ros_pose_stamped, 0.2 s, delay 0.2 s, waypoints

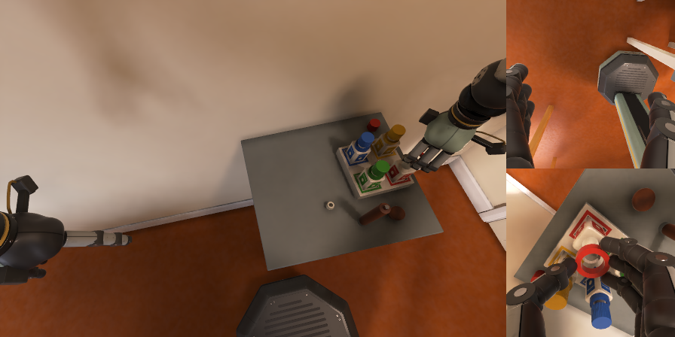R 482 -366 155, -2 2 -100, -68 73 3, 34, tips 0 -24 145, 23 19 145, 0 27 147, -23 19 146. L 411 380 278, 0 0 -100, 0 -100 0, 126, tips 0 76 145, 23 -74 147, 0 -74 147, -23 -74 147. Base. Camera 295 65 707, 41 -4 -91, -22 -97 -6
right_pose: {position: {x: 0.4819, y: -0.3658, z: 0.1555}, orientation: {x: 0.365, y: -0.931, z: -0.012, w: 0.005}}
right_gripper: {position: 0.0339}
right_thumb: {thumb_x: 0.0000, thumb_y: -0.0243, thumb_z: 0.1447}
right_index: {index_x: 0.0230, index_y: 0.0191, index_z: 0.1455}
right_middle: {middle_x: 0.0000, middle_y: 0.0274, middle_z: 0.1472}
right_ring: {ring_x: -0.0230, ring_y: 0.0186, ring_z: 0.1457}
left_pose: {position: {x: 0.4107, y: 0.3796, z: 0.2779}, orientation: {x: 1.000, y: 0.000, z: -0.001, w: 0.000}}
left_gripper: {position: 0.1261}
left_thumb: {thumb_x: 0.0000, thumb_y: 0.0757, thumb_z: 0.1449}
left_index: {index_x: 0.0230, index_y: -0.0741, index_z: 0.1465}
left_middle: {middle_x: 0.0000, middle_y: -0.0741, middle_z: 0.1465}
left_ring: {ring_x: -0.0230, ring_y: -0.0741, ring_z: 0.1465}
base: {forward: 0.0000, left: 0.0000, turn_left: 0.000}

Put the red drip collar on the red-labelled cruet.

right_pose: {position: {x: 0.4819, y: -0.3658, z: 0.1415}, orientation: {x: 0.364, y: -0.931, z: -0.017, w: 0.013}}
right_gripper: {position: 0.0193}
right_thumb: {thumb_x: 0.0000, thumb_y: -0.0173, thumb_z: 0.1430}
right_index: {index_x: 0.0230, index_y: 0.0204, index_z: 0.1456}
right_middle: {middle_x: 0.0000, middle_y: 0.0156, middle_z: 0.1443}
right_ring: {ring_x: -0.0230, ring_y: 0.0194, ring_z: 0.1458}
left_pose: {position: {x: 0.4116, y: 0.3802, z: 0.2774}, orientation: {x: 1.000, y: 0.000, z: 0.000, w: 0.000}}
base: {forward: -0.0001, left: -0.0001, turn_left: 0.000}
